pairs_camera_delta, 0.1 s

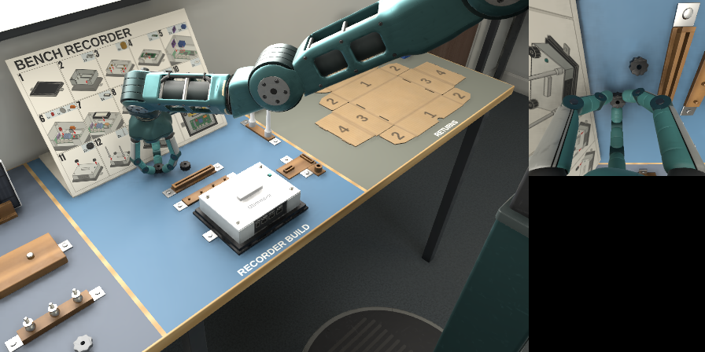R -241 -25 1052, 0 76 65, 20 64 -74, 18, tips 0 -16 152, 16 9 152, -15 9 152. Base. Camera 1486, 1 -76 -65

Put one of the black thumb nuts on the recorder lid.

position x=+0 y=-15 z=-13 rotation rx=+0.0 ry=-0.1 rz=+0.1 grip=-15 thumb thumb_x=+0 thumb_y=+8 thumb_z=-4 index index_x=-12 index_y=-7 index_z=-6 middle middle_x=+11 middle_y=-6 middle_z=-6 | base forward=+0 left=+0 turn_left=+0.0
